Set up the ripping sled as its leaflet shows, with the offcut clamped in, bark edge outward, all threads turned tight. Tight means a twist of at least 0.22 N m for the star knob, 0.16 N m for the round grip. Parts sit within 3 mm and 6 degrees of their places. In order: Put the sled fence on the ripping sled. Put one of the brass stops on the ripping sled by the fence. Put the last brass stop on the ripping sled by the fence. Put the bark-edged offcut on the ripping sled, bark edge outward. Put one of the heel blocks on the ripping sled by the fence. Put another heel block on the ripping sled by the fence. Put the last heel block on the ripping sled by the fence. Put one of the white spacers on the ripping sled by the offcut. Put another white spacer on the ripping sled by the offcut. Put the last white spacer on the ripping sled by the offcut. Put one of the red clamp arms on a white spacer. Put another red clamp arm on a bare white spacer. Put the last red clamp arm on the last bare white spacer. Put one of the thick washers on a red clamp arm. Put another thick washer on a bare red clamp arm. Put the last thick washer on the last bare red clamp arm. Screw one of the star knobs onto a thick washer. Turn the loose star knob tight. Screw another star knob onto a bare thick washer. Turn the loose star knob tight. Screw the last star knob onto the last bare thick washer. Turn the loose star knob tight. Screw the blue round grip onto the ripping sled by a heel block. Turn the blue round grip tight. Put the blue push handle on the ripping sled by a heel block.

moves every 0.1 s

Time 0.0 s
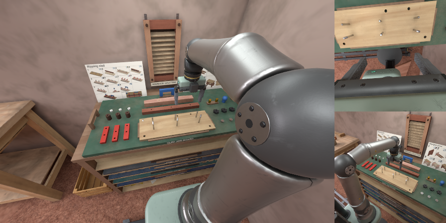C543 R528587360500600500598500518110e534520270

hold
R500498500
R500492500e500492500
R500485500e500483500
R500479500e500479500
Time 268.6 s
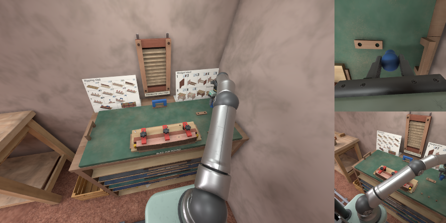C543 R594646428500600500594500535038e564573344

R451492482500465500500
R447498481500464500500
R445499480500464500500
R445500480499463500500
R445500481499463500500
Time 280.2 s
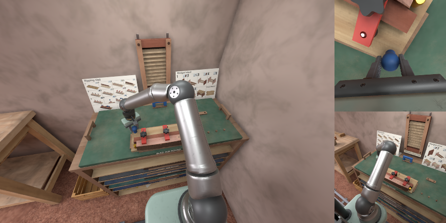C543 R444661374500600500421500438038e515559339

R500500500500551500500
R500500500500555500500
R500500500500555500500
R500500500500556500500
R500500500500556500500
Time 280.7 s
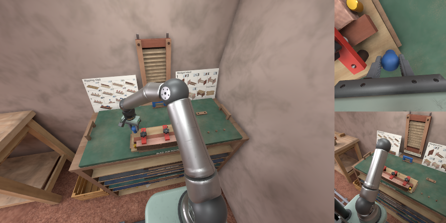C543 R444661374500600500406500535038e508554332

R500500500500555500500
R500500500500555500500
R500500500500556500500
R501500500500556500500
R501500500500556499500
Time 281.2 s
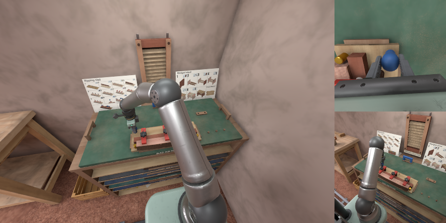C543 R444661374499600500485500599038e500551326

R501500500500556499500
R501500500500555500500
R501500500500555500500
R501500499500556499500
R500500499500556499500
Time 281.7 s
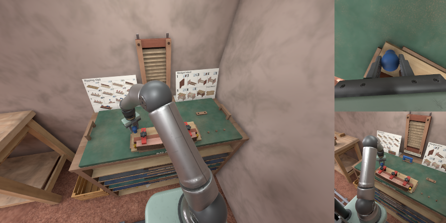C543 R444661374500600500579500561038e493550319

R500500499500556500500
R500500499500556500500
R500500499500555499500
R500500499500555500500
R500500499500556500500
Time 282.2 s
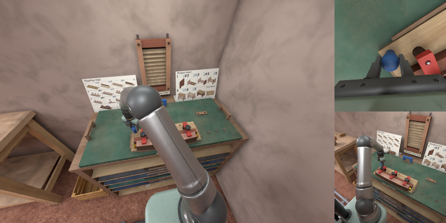C543 R444661374500600501592501460038e485550313

R500500499499556500500
R500500499499556500500
R500500499500555500500
R500500499500555500500
R500500500499556500500
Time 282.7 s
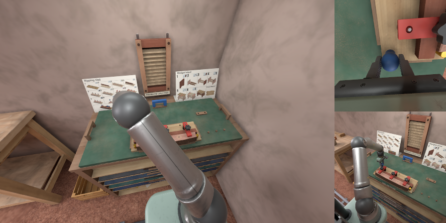C543 R444661374500600500510500400038e477552307

R500500500500556500500e482509487
R500500500500556500500
R500500500499556500500
R500500500499543500500
R500500500500520500500
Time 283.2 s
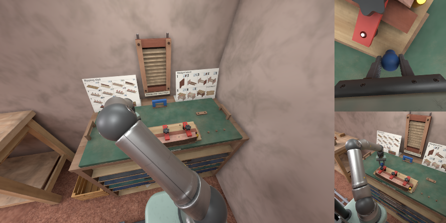C543 R444661374500600500422500438038e469556301

hold
hold
R500500500500500500514
hold
hold
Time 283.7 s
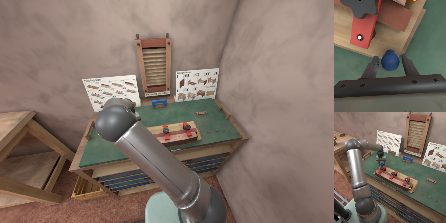C543 R444661374500600500419500441052e469556300

hold
R500500500500496500500
R500500500500476500500
R500500500500455500500
R500500500500446500500
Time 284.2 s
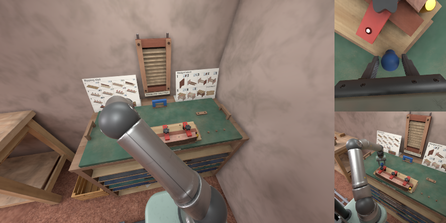C543 R444661374500600500445500417052e471554302

R500500500500445500500
R500500500500444500500
R500500500500444500500
R500500500500445500500
R500500500500445500500
